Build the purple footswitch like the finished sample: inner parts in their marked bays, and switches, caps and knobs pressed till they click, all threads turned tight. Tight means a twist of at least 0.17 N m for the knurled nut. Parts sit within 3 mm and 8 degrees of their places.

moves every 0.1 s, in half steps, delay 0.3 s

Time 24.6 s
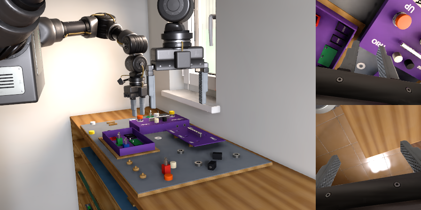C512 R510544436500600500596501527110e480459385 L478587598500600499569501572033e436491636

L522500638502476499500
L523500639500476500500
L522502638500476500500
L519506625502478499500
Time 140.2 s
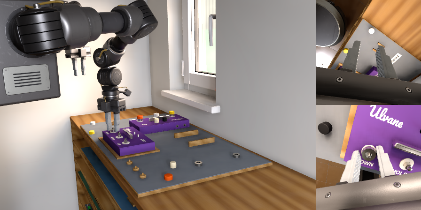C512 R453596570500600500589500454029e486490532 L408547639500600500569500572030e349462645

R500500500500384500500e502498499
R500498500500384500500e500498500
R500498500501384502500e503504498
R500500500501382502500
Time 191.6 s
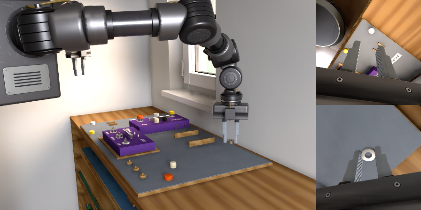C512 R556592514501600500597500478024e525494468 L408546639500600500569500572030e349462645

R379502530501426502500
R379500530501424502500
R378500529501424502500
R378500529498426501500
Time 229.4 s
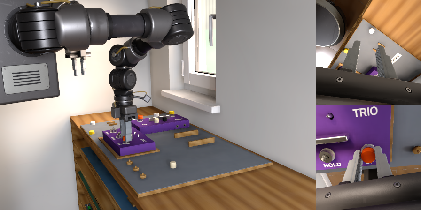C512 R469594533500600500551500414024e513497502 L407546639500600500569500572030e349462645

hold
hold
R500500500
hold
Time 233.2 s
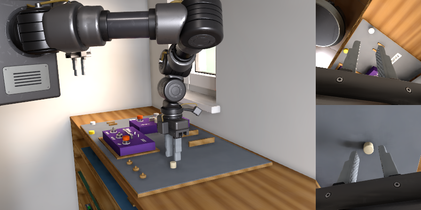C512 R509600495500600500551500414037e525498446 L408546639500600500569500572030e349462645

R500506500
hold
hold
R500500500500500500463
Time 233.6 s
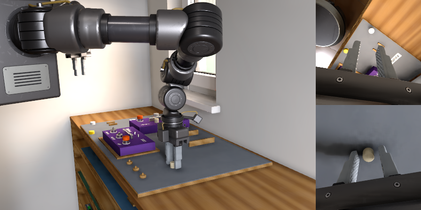C512 R509605495500600500551500414037e525502447 L408546639500600500569500572030e349462645

hold
hold
hold
hold
hold
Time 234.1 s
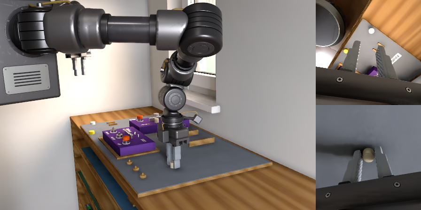C512 R509605495500600500551500414019e525502447 L408546639500600500569500572030e349462645

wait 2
R500488500
R498472501
R493446508e500460504 Le498500501
R485428522e501448518
R468428553e503448554
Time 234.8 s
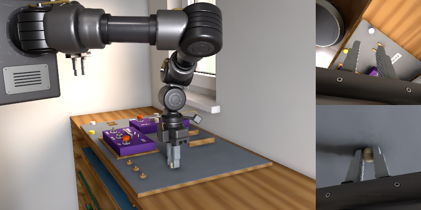C512 R509605495500600500551500414018e525502446 L408546639500600500569500572030e349462645

R451442579e500462592
R440468597e496480618
R434490602e487494630
R434498605e479496632
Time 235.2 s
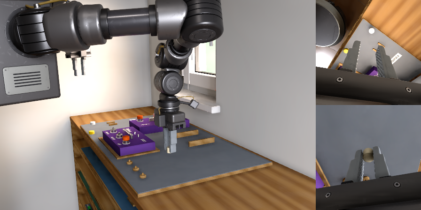C512 R506592500500600500551500414018e525493451 L408546638500600500569500572030e349462645

R434500605
R434500605
R434500602
R440502592
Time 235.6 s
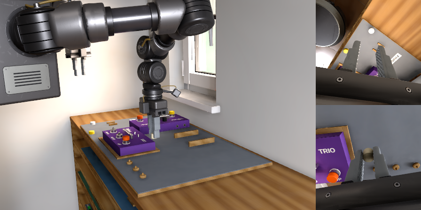C512 R493588520500600499551499414018e523490477 L408546639500600500569500572030e349462645

R451504579
R466508554
R480510530
R493508511
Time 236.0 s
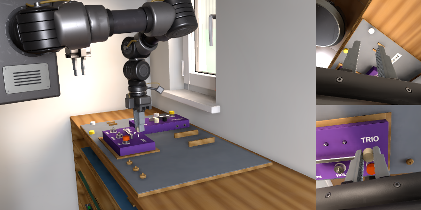C512 R480588541500600499551499414018e514492500 L408547639500600500569500572030e349462645

hold
hold
hold
hold
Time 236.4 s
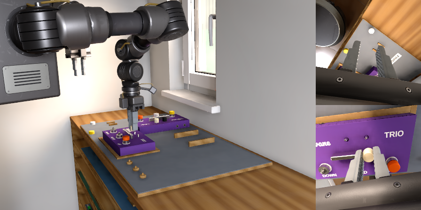C512 R475590549500600500551500414018e510494508 L408546639500600500569500572030e349462645

R513500506
R524504514
R524510514
R517516509
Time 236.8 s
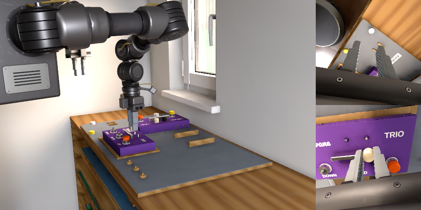C512 R475590549500600500551500414018e510494508 L408546639500600500569500572030e349462645

R509518504
R503520501
R500518500
R500516500
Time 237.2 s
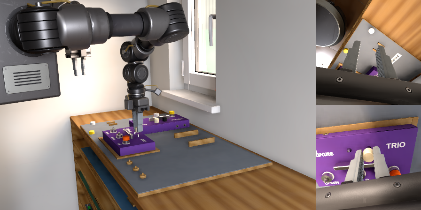C512 R479592551500600500551500414018e510495507 L408546639500600500569500572030e349462645

R500516500e498506504
R500518500e499508505
R500520500e499512505
R500524500
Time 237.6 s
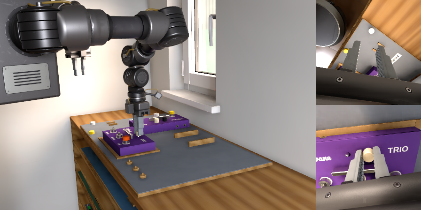C512 R479596552500600500551500414018e510498508 L408546639500600500569500572030e349462645

hold
R500520500
R500508500
R500498500
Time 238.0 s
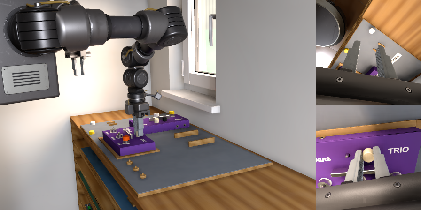C512 R479596551501600500551500414019e510498508 L407546638500600500569500572030e349462645

R500494500
hold
hold
hold
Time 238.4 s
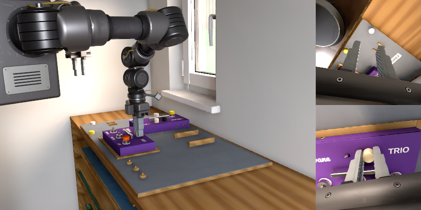C512 R479596552500600500551500414018e510498508 L408547639500600500569500572030e349462645

hold
R500500500500500500510
hold
hold
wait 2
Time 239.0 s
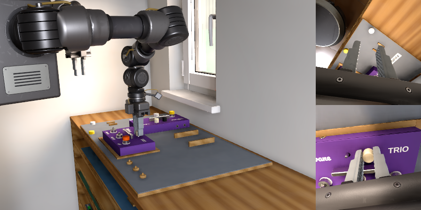C512 R479596552500600500551500414018e510498508 L408546639500600500569500572030e349462645

hold
R500486500 L504506491500508500511
R502468499 L508516477500518500500
R504438495 L515536459500534500500
R507414489 L523556443500548500500
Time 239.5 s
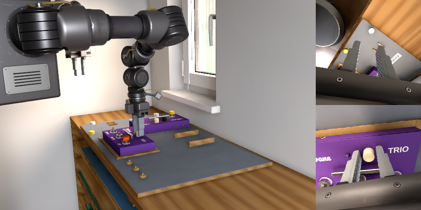C512 R479596552500600500551500414028e510498508 L408546639500600500569500572030e349462645

R514390480e511414463 L530574427500562500500
R522382471e504386454 L532584419500570500500
R530382460e504384438 L533586414500572500500
R536388447e508404422 L533582414499572498500
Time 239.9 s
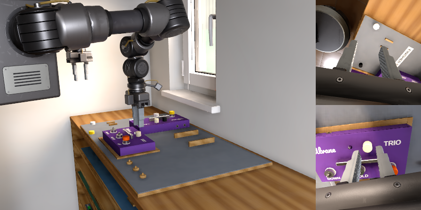C512 R480584551500600500551500414028e511489505 L411553632500600500583500555041e355464646

R545396435e514424404 L534578411499572498500
R554412425e509428396 L534576411499570498500
R563432413e504436387 L532572419500566500500
R570452404e507458380 L527566434500556500500
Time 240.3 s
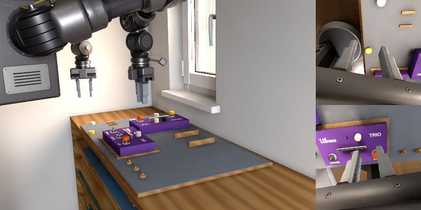C512 R486560543500600500551500414028e512468493 L417571615500600500600500508041e375472645

R573474398e513488379 L515550459499540498500
R574490395e513508379 L509534479499526498500
R574498395e508516382 L503518494
R575500397e502520388
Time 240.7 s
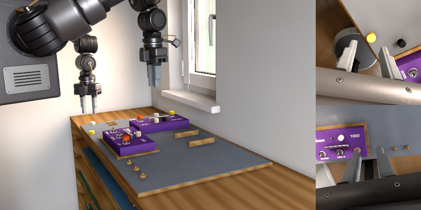C512 R498546526500600500551500414028e514456470 L424586598499600500593501462041e395482640

R570502404e499520402 L498500501500500500500
R559506418e495520420
R540508442
R523510468
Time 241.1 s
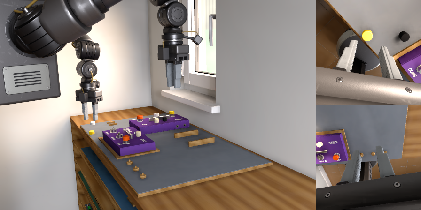C512 R514544505500600500551500414028e516459445 L425591596500600500588500452041e399487638

R509508488
R502504496
hold
hold
